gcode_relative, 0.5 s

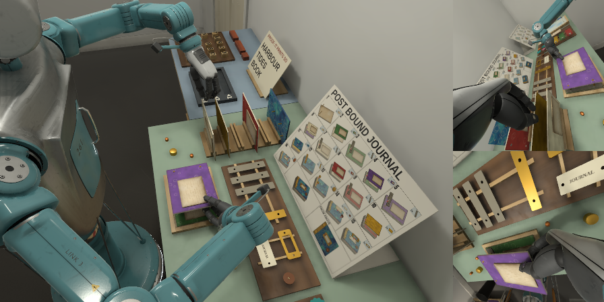R 435 -176 78, -43 89 -17, 6 -17 -98, 0, tips 16 40 124, 21 54 125, 3 54 125. L 493 111 208, 0 0 -100, -57 82 0, 6, tips 15 -36 125, 21 -57 125, 4 -57 125. Base. Camera 368 -622 781, 17 65 -74, 97 -25 1

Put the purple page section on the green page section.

T1 G91 G1 X0.3 Y-0.3 Z-27.9 A-4.8 B-1.5 C0.1 S0.0
T1 M100 (thumb) -1.9 -26.0 16.0
T1 M100 (index) 1.2 17.7 10.1
T1 M100 (middle) -0.4 10.0 5.3
T2 G91 G1 X0.0 Y0.0 Z0.0 A0.0 B0.0 C0.0 S6.0
